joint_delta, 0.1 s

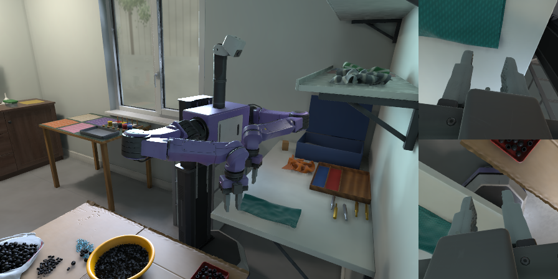R joints 145 80 35 131 -52 -102 111, 380 -306 111, 0 0 -100, -54 -84 0, 33. L joints 95 8 88 114 -54 -105 61, 298 -71 103, 0 0 -100, -98 -21 0, 36. Torso joints 691. Base. Camera 842 -967 651, -62 71 -33, 75 67 2

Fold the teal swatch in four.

R498501499500497502498500 L474449466454445521512500 T501 B500500500
